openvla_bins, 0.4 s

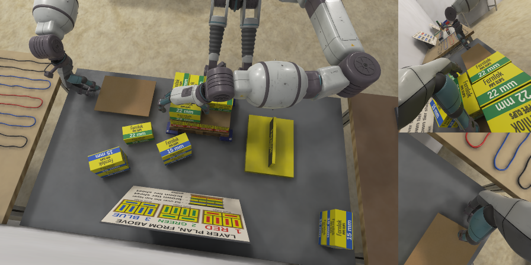R -464 -189 1131, 73 34 59, -67 20 71, 34, tips 21 31 153, 30 85 155, 6 85 155. L -55 -90 982, -2 38 92, 99 12 -3, 119, tips 21 25 145, 31 -144 146, 6 -137 150. Camera 1037, 1 -38 -93

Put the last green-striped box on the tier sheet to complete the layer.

128 128 128 128 128 128 73 128 128 128 128 128 128 128 128 128 111 115 86 128 125 122 255 129 126 129 128 130 129 128 128 128
